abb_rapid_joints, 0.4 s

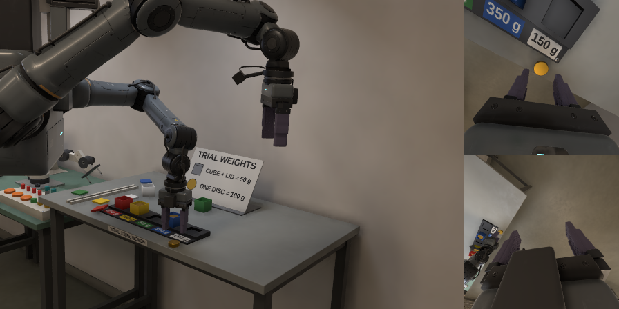R joints 133 6 -135 64 -78 54 136, 590 -152 419, 0 0 -100, 0 -100 0, 94. L joints 88 46 -111 115 -70 -11 39, 396 222 62, 0 0 -100, 88 -48 0, 50. Torso joints 479. Base. Camera 291 -1176 595, 19 96 -20, 98 -19 5
T_ROB_R: MoveAbsJ [132.5,6.2,-134.9,64.0,-77.7,54.1,136.2], vmax, fine, tool0;
T_ROB_R: g_MoveTo 94.0;
T_ROB_L: MoveAbsJ [87.6,45.7,-111.1,114.8,-69.9,-11.0,38.9], vmax, fine, tool0;
T_ROB_L: g_MoveTo 49.8;
Set_torso [478.9];
Set_base [0.0,0.0,0.0];

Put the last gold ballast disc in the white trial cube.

T_ROB_R: MoveAbsJ [132.5,6.2,-134.9,63.9,-77.7,54.1,136.1], vmax, fine, tool0;
T_ROB_L: MoveAbsJ [84.3,44.8,-112.1,111.8,-66.9,-13.3,36.5], vmax, fine, tool0;
Set_base [0.1,-0.1,0.0];
